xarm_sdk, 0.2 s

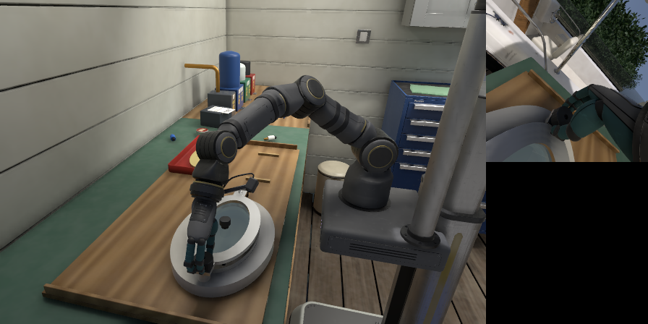R 396 459 86, 0 0 -100, 7 100 0, 33, tips 13 15 105, 18 61 105, 3 61 106. Base. Camera 214 905 516, 22 -88 -42, -97 -24 1
arm.set_servo_cartesian([396.3, 459.4, 86.4, 179.9, -0.1, 176.2])
arm.set_gripper_position(349)
arm.move_thumb(13.3, 15.4, 104.7)
arm.move_index(17.6, 61.2, 105.4)
arm.move_middle(3.3, 61.1, 105.9)
base.move(0.0, 0.0, 0.0)

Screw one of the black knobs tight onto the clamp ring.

arm.set_servo_cartesian([396.5, 459.4, 86.6, 180.0, -0.4, 176.5])
arm.set_gripper_position(191)
arm.move_thumb(13.2, 25.8, 102.7)
arm.move_index(17.6, 55.1, 103.9)
arm.move_middle(3.3, 57.7, 104.5)
base.move(0.1, 0.0, 0.0)
